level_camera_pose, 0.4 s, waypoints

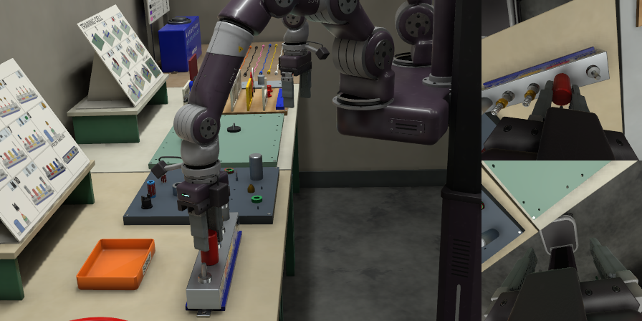R 127 493 1787, 0 100 0, 51 0 86, 94. L -93 570 1124, 1 100 0, -57 1 -82, 31. Base. Camera 648, -2 35 94, 100 6 0
R532623697500600500551500586094 L477643531501600500443501418031 B500500500

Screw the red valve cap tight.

L477642531501600500422501437000
